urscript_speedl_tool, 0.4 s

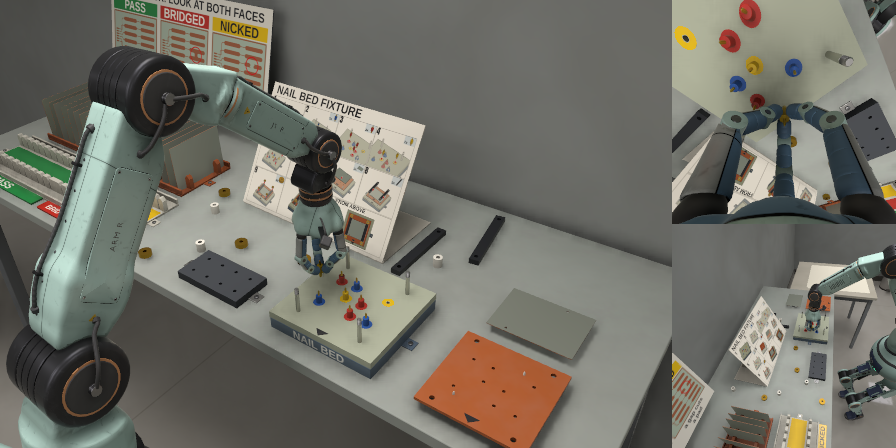R -58 762 982, 0 100 0, -95 0 33, 7, tips 0 -10 146, 10 6 146, -10 6 146. Base. Camera 853, -2 56 83, 100 4 0

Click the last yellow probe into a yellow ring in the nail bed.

speedl(in_tool([0.022, -0.237, -0.023, 0.00, 0.00, 0.00]), a=5)
rq_move(255)
set_thumb([0.000, 0.000, 0.000])
set_index([0.000, 0.000, 0.000])
set_middle([0.000, 0.000, 0.000])
set_base([0.000, 0.000, 0.000])
